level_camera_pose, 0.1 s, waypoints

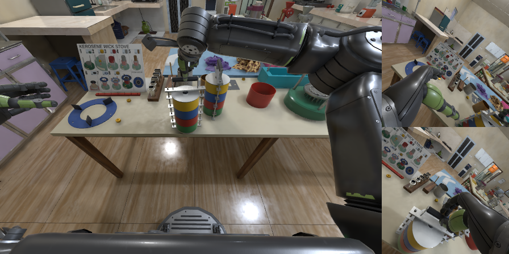R -23 243 466, -2 98 21, -10 -21 97, 10, tips 15 35 124, 24 61 125, 6 61 125, -10 40 63, -22 40 57. L -373 195 276, 66 31 68, 73 -4 -68, 96, tips 15 12 123, 21 -106 124, 4 -106 125, -13 -107 122, -28 -104 102. Base. Camera 542, 0 76 65, 100 0 0
R494561367498598521490479597010t500500500i500500500m500500500r500500500l500500500 L407549319566531568573496432096t500500500i500500500m500500500r500500500l500500500 B500500500

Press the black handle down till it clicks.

R494560367498598521490479597027t500490500i500508500m500507500r500500502 L407549319566531568573496431096
